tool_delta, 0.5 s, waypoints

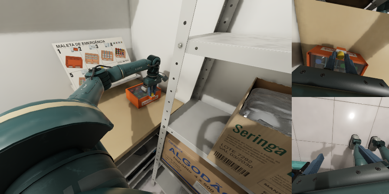R 114 842 -396, 0 100 -1, -89 0 46, 110. L 40 388 588, 0 100 1, -79 0 -62, 27. Base. Head 46 35. Camera 1320, 0 58 81, 100 0 0

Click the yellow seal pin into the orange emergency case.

R500500501 L500500498499501500518 B500499500 E499500
